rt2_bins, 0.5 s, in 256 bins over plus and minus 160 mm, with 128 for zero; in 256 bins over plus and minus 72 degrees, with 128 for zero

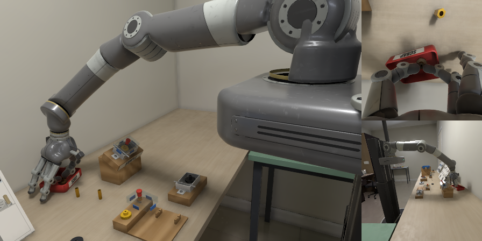R 826 86 34, 21 2 -98, -13 99 -1, 6, tips 0 -17 158, 30 96 176, 0 13 161, -30 96 176. Base. Camera -21 499 512, 55 -77 -31, -82 -57 -3

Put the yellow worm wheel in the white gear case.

0 128 128 129 128 128 128 220 128 122 129 128 141 121 128 136 129 128 141 121 128 128 128
